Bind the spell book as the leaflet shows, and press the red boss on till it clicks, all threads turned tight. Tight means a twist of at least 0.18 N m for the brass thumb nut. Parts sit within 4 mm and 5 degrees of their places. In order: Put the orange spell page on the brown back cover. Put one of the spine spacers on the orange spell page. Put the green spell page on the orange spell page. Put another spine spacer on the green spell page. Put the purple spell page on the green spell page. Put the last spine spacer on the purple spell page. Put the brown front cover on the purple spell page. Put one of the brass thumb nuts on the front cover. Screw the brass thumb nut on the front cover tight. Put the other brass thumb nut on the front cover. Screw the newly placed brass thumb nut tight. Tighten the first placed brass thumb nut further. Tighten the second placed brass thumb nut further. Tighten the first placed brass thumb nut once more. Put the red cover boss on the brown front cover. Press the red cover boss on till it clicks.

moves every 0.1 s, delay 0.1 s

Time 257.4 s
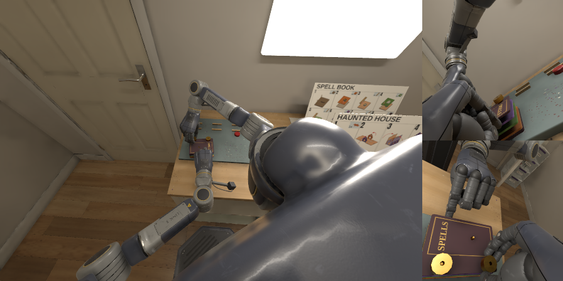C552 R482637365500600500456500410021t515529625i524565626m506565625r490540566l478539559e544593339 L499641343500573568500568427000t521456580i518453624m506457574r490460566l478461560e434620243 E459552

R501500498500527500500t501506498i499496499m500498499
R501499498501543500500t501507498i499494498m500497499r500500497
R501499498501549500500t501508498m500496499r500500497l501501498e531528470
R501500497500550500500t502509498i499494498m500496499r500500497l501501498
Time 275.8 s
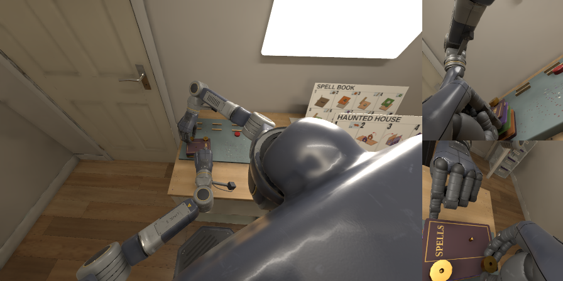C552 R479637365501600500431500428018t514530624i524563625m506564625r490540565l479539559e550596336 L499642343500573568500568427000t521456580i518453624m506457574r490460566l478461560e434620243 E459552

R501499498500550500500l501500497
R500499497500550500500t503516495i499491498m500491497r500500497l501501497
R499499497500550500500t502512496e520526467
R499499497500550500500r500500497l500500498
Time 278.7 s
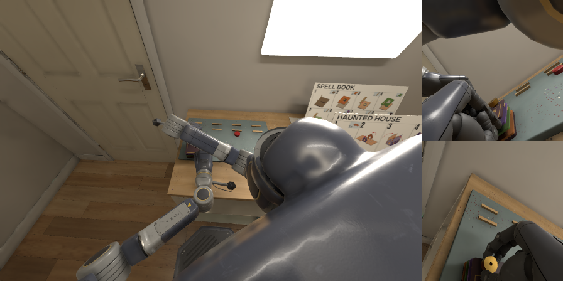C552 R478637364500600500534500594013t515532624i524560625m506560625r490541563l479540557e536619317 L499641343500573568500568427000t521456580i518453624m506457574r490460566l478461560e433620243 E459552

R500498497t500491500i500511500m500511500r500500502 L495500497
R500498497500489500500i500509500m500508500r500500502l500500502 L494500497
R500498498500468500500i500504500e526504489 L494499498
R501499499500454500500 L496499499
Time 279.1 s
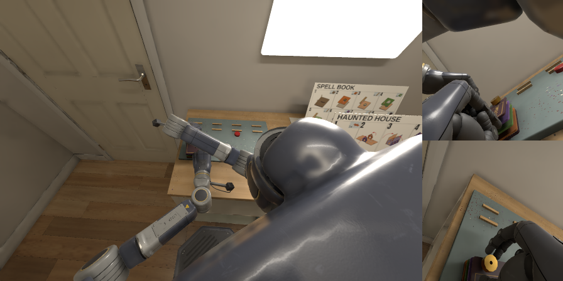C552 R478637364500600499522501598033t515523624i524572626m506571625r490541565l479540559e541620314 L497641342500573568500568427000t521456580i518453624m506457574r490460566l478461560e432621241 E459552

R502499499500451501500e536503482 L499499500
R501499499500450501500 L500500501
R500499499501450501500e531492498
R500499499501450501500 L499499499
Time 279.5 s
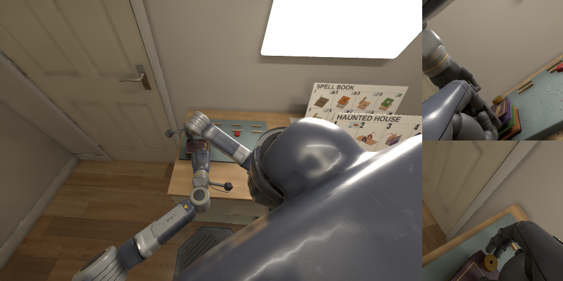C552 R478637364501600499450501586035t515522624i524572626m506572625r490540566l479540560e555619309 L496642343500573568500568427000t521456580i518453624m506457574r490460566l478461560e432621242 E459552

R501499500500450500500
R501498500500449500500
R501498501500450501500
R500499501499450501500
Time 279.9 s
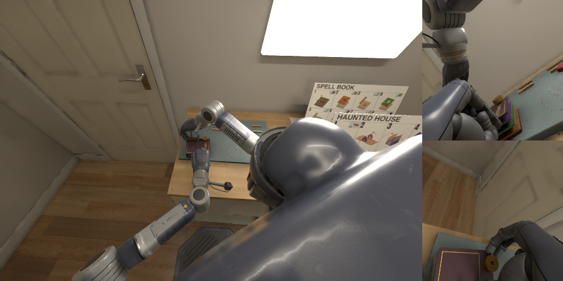C552 R478637364501600501404501528035t515522624i524572626m506572625r490540566l479540560e563610318 L496641343500573568500568427000t521456580i518453624m506457574r490460566l478461560e432620241 E459552

R499499500499450500500
R499498500500449500500
R499498499500449501500
R499498499500450501500e467471531
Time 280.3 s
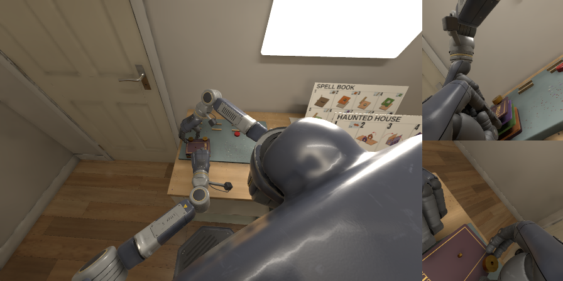C552 R478637365501600500411501454035t515522624i524572626m506572625r490540566l479540560e555599333 L496641342500573568500568427000t521456580i518453624m506457574r490460566l478461560e432620241 E459552

R499499499500450500500
R499499500500461500500
R499499499500482501500
hold
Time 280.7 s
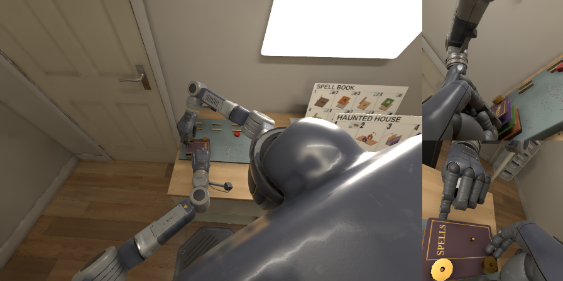C552 R478637365500600499455499411035t515522624i524572626m506572625r490540566l479540560e543590341 L496642342500573568500568427000t521456580i518453624m506457574r490460566l478461560e432621241 E459552

R501499499501500500500
hold
Rt500508500i500494500m500492500
R500500499t500509500m500490500
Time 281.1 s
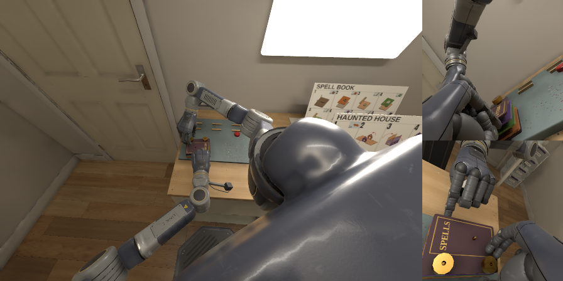C552 R478637365500600500456500410035t515522624i524572626m506572625r490540566l479540560e543590341 L496642342500573568500568427000t521456580i518453624m506457574r490460566l478461560e432621241 E459552

R501501499t500504500i500494500m500495500
R501500499t500503500i500494500m500496500
Rt500501500i500498500m500498500
Rt500506499i499497499m500496499r500500498l500500498
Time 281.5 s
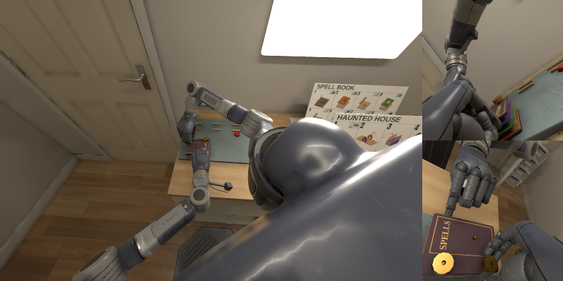C552 R478637365500600500456500410021t515529624i524565626m506565625r490540566l479540560e543590341 L496642342500573568500568427000t521456580i518453624m506457574r490460566l478461560e432621241 E459552

R500500499500511500500t501510497i499496498m500495497r500500497
R501500499500531500500t501510497i499495498m500494497l501500497e525514488
R501499498500545500500t501511497i499494498m499493498r500500497
R501499497500550500500t501511497i499493498r500500497l501501498
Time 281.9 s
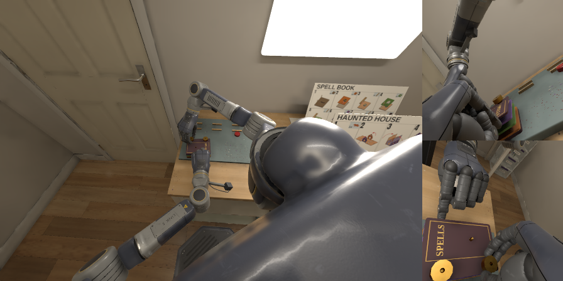C552 R479638365500600500431500428018t515531624i524564625m507564625r490540563l479540557e553596335 L496642342500573568500568427000t521456580i518453624m506457574r490460566l478461560e432621241 E459552

R501499497500551500500t502513497m499492498l500500498e531526468
R500499497500550500500t503515496i499492498m500492497r500500497l500500498
R500499497500550500500l500500498
R500499497500550500500m500492497r500501497l500500498
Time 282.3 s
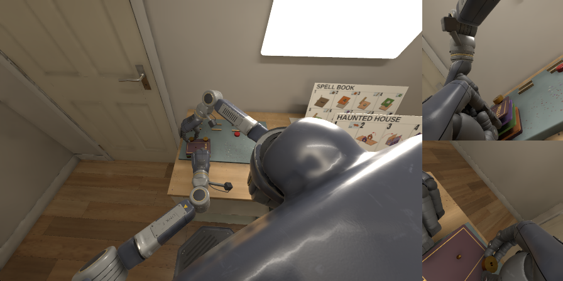C552 R479638365501600500400500495017t514531624i524563625m506563625r490540560l479540555e563607321 L496642342500573568500568427000t521456580i518453624m506457574r490460566l478461560e432621241 E459552

R499500497500550500500t502513496m500493498l500501498
R498500497501550500500t501511497r500501498l500501498
R498500497501550500500t501510497i499495499m500495498l500501498e483520483
R498500498500550499500t501508497i499496499r499501498
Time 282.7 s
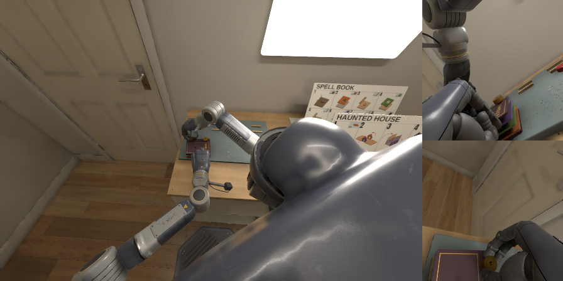C552 R478637364500600500424500565011t515534624i524561625m505560625r490541557l479541552e559617310 L496642343500573568500568427000t521456580i518453624m506457574r490460566l478461560e432621241 E459552

R498501498500550499500t501506498i499497499m501497498l500501499
R498501498500551499500t501504499i499498500m501498499r499501499e466505507
R499500498500551499500r500501501
R499500498500550499500t501504499i499498500m500497500e461495520
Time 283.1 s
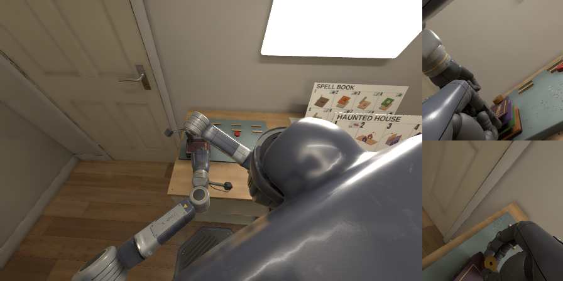C552 R478637364499600500490500599011t515534623i524561625m506560624r490542556l478542551e545620313 L496642343500573568500568427000t521456580i518453624m506457574r490460566l478461560e432620241 E459552

R499500498500539499500
R499500498500519499500t501502499i500498499m500498499r500500501l500499501
R500500498500505499500t501501500i500499500r500499501l500499502
Rt501501500m500498500r500499502l501499503
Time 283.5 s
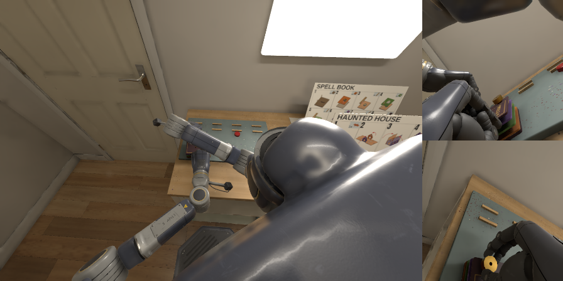C552 R478637364499600500534500594013t515533624i524562625m506561625r490543557l478541552e537618317 L496641342500573568500568427000t521456580i518453624m506457574r490460566l478461560e432620241 E459552

Rt501503500m500498500r500499503
Rt500502500i499499500m500499500r500500501l500500501
Rt500501499i500499499m500499499r500501499l499500498
Rt500499499i500500499m500501499r500500498l500500498
Rt500498499i500502499m500502499r500500498
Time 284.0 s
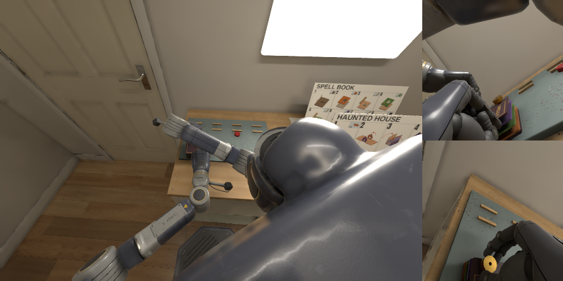C552 R478637364500600500534500594017t515531624i525564626m506563625r490542559l478541553e537618317 L496641343500573568500568427000t521456580i518453624m506457574r490460566l478461560e432620241 E459552

Rt500497500i499503500m500503500r500500499
Rt500492500i499507500m501508500r500500502l500500502
Rt500493501i499507500m501509500r500500503
Rr500499504l500499505
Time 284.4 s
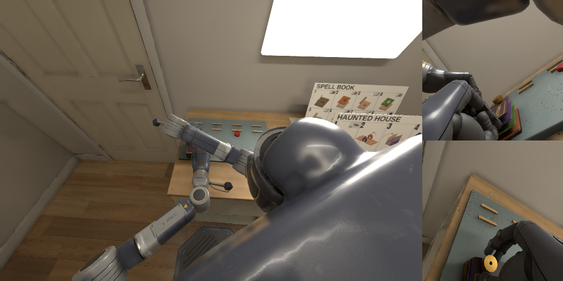C552 R478637364500600500534500594028t515526624i524569625m506568625r490542559l478541553e537618317 L496641342500573568500568427000t521456580i518453624m506457574r490460566l478461560e432620241 E459552

Ri500502500m500502500r500500504l500500503
Rr500500502l500500503
Ri500499500r500500502
R500499498r500500502
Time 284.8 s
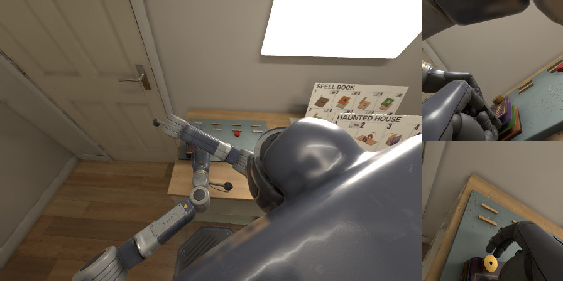C552 R478637364500600500534500594035t515522624i524572625m506572625r490542563l478540557e537618317 L496641342500573568500568427000t521456580i518453624m506457574r490460566l478461560e432620241 E459552

R500499498500489500500l501500501
R501499498500468500500r500499501e526504489
R502499498500454500500r500499501
R502498498500451500500l500499501e537502483
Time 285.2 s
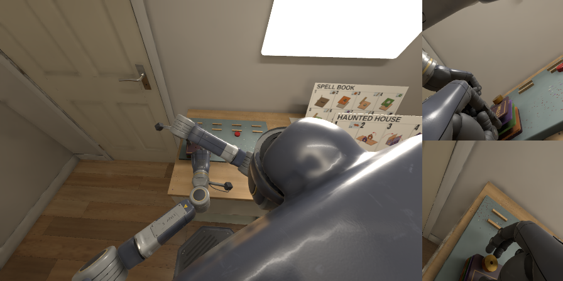C552 R478637364501600499494501600035t515522624i524572625m506572625r490541565l479540558e546620312 L496641342500573568500568427000t521456580i518453624m506457574r490460566l478461560e432620241 E459552

R500498499500450501500r500499501
R500499500501450501500e532491498
R501500500501450501500
R501499500500450500500
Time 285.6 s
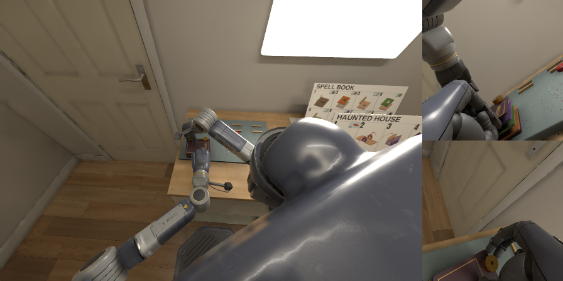C552 R478637364501600500428500569035t515522624i524572625m506572625r490540566l478539559e560616311 L496642343500573568500568427000t521456580i518453624m506457574r490460566l478461560e432620241 E459552

R501498500500449500500
R500499500499449501500
R500499500499450501500
R500498500500450501500
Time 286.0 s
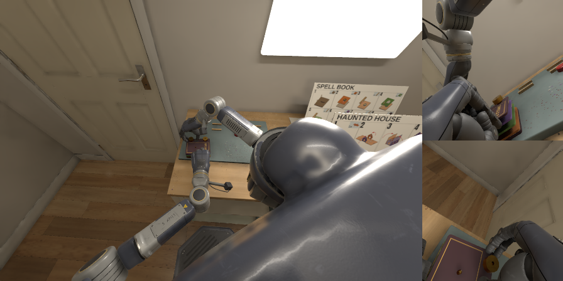C552 R479637364501600500400501500035t515522624i524572625m506572625r490540566l478539559e563606322 L496641342500573568500568427000t521456580i518453624m506457574r490460566l478461560e432620241 E459552

R499498500500450501500
R499498500500450500500
R499499500500450500500e466471532
R499499499500450500500
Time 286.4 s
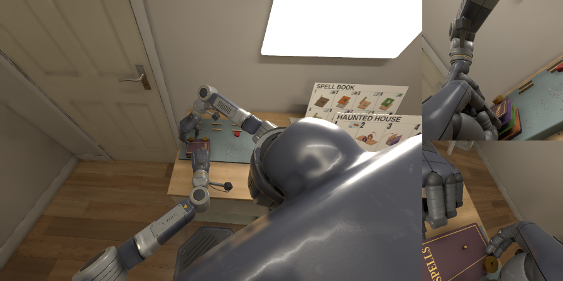C552 R479637364500600500427500431035t515522624i524572625m506572625r490540566l478539559e552595336 L496641342500573568500568427000t521456580i518453624m506457574r490460566l478461560e432621241 E459552

R499498499500461500500
R499499499500481501500
hold
hold
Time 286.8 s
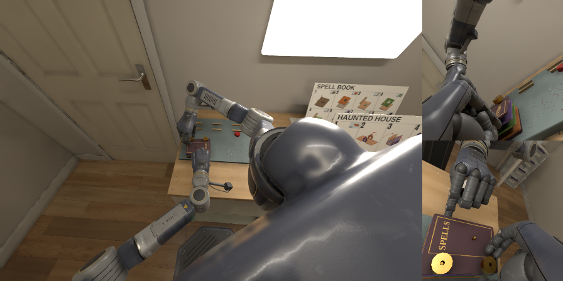C552 R478637365499600499456499410035t515522624i524572625m506572625r490540566l478539559e544589341 L496641342500573568500568427000t521456580i518453624m506457574r490460566l478461560e432621241 E459552

hold
hold
hold
R500498499
